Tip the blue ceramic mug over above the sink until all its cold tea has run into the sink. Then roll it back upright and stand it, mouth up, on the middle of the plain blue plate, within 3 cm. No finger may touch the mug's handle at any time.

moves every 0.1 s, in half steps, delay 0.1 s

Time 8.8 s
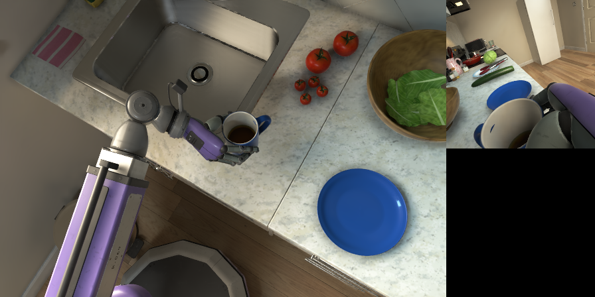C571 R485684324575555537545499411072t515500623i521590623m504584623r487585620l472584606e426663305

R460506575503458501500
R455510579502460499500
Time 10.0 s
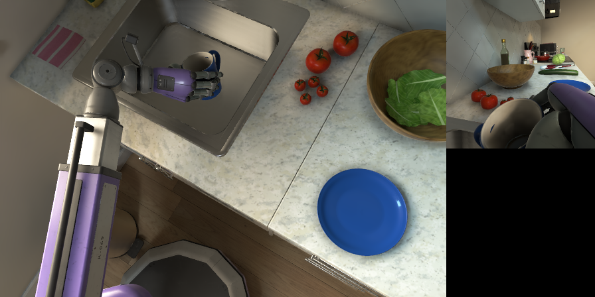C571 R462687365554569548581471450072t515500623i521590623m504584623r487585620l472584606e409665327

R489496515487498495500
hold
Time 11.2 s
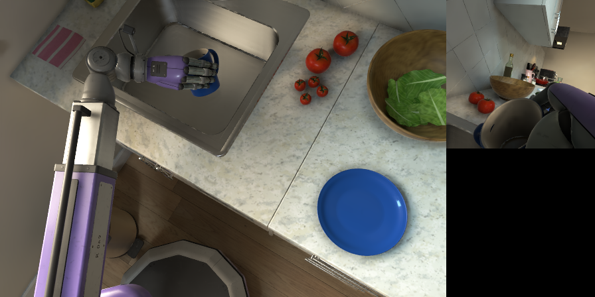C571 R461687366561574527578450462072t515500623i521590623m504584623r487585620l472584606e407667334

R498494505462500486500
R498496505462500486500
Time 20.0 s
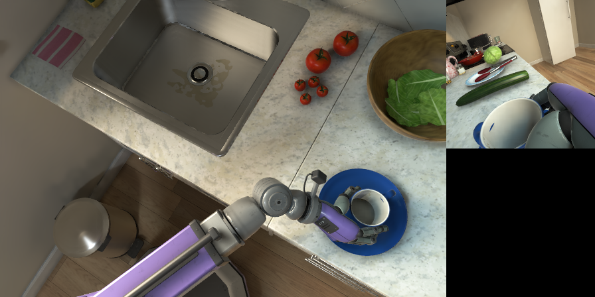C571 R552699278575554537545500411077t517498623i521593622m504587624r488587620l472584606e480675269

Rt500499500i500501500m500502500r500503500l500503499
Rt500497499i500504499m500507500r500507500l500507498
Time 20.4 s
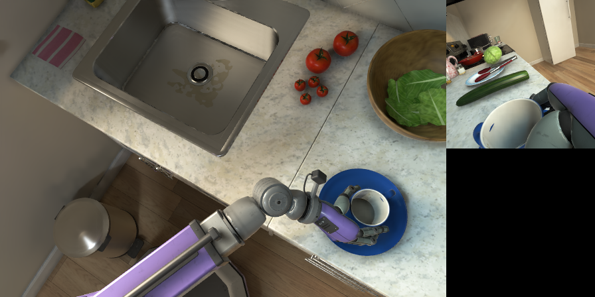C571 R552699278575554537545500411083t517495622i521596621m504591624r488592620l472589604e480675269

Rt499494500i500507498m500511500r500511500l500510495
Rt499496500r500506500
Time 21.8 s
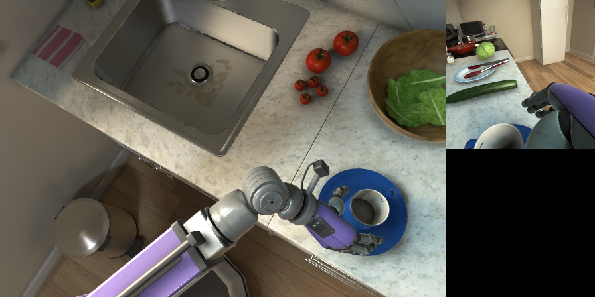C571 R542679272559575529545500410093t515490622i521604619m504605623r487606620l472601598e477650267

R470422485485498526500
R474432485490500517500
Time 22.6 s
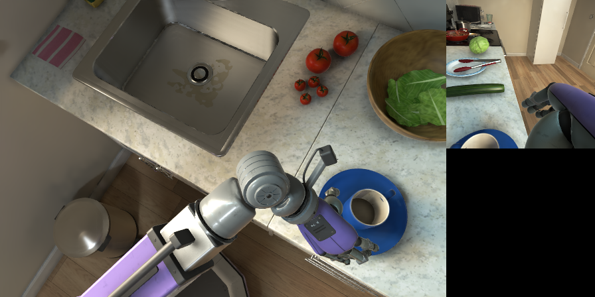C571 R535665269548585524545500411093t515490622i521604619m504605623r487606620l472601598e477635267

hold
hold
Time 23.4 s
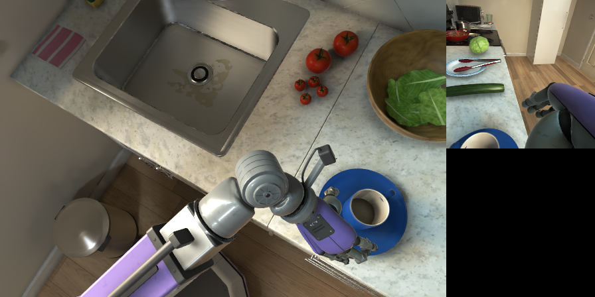C571 R535665269548585524545500411093t515490622i521604619m504605623r487606620l472601598e477635268

hold
hold
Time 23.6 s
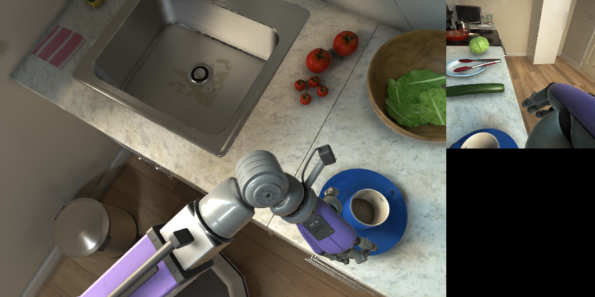C571 R535665269548585524545500411093t515490622i521604619m504605623r487606620l472601598e477635268

hold
hold
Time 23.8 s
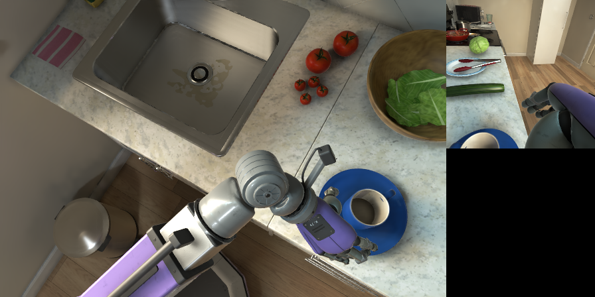C571 R535665269548585524545500411093t515490622i521604619m504605623r487606620l472601598e477635268

hold
hold
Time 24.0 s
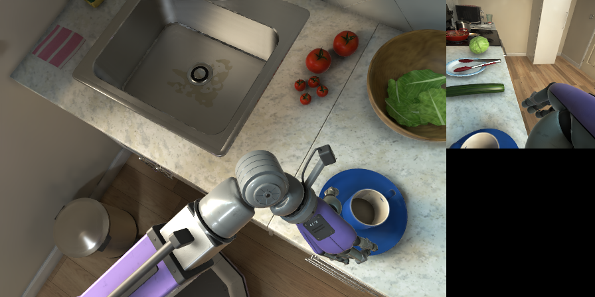C571 R535665269548585524545500411093t515490622i521604619m504605623r487606620l472601598e477635268

hold
hold
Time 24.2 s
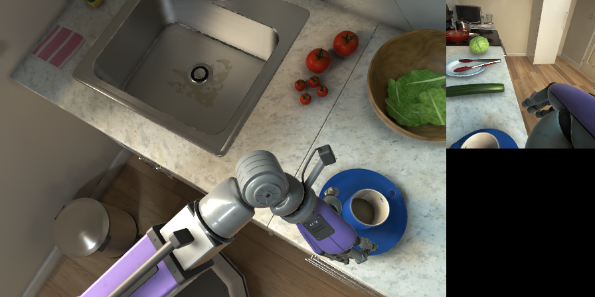C571 R535665269548585524545500411093t515490622i521604619m504605623r487606620l472601598e477635268

hold
hold
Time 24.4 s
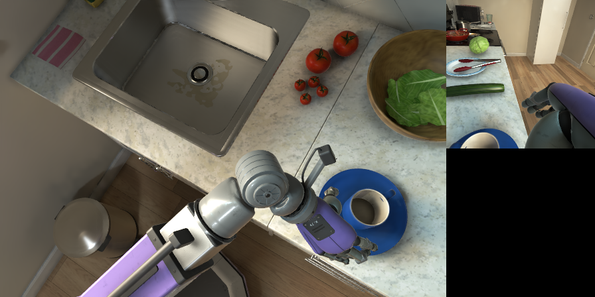C571 R535665269548585524545500411093t515490622i521604619m504605623r487606620l472601598e477635268

hold
hold
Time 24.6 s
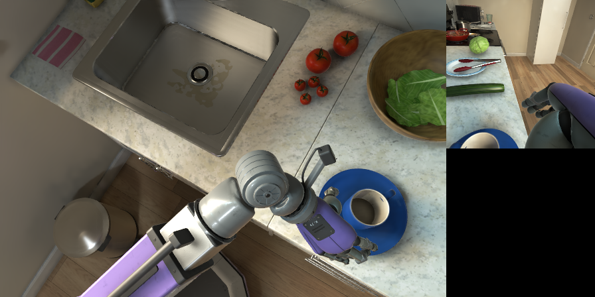C571 R535665269548585524545500411093t515490622i521604619m504605623r487606620l472601598e477635268

done
